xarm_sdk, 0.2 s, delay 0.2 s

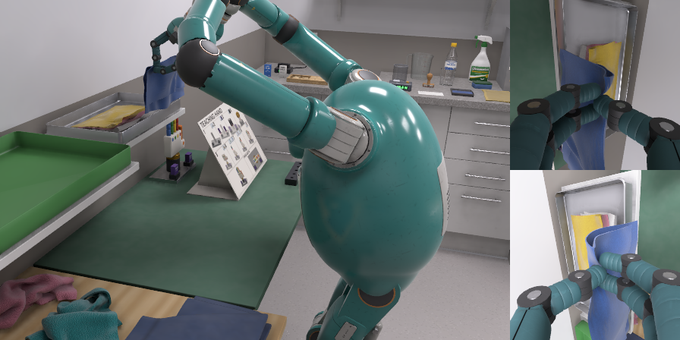R 530 -78 518, 65 1 -76, -76 -1 -65, 0, tips 0 2 140, 12 12 144, -12 10 146. L 521 100 514, 65 2 -76, 76 1 65, 0, tips 0 7 141, 12 -3 145, -12 -2 145. Base. Camera -131 1350 776, 27 -89 -36, -95 -31 3
right.set_servo_cartesian([530.3, -78.3, 517.8, -139.1, 0.2, -89.1])
right.set_gripper_position(0)
right.move_thumb(0.0, 2.0, 139.9)
right.move_index(11.5, 12.2, 144.5)
right.move_middle(-11.5, 9.5, 145.6)
left.set_servo_cartesian([521.4, 99.9, 513.9, 139.7, -0.3, 91.2])
left.set_gripper_position(0)
left.move_thumb(0.0, 7.2, 141.3)
left.move_index(11.5, -2.7, 144.5)
left.move_middle(-11.5, -1.8, 144.7)
base.move(0.0, 0.0, 0.0)

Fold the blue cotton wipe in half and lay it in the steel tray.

right.set_servo_cartesian([596.7, -77.2, 537.5, -136.3, 0.0, -89.1])
right.move_thumb(0.0, 17.4, 129.7)
right.move_index(11.5, -3.3, 137.3)
right.move_middle(-11.5, -10.3, 136.1)
left.set_servo_cartesian([588.9, 101.1, 533.4, 137.1, -0.3, 91.2])
left.move_thumb(0.0, -10.5, 131.1)
left.move_index(11.5, 13.8, 135.0)
left.move_middle(-11.5, 16.2, 134.4)
base.move(0.0, -0.1, 0.0)
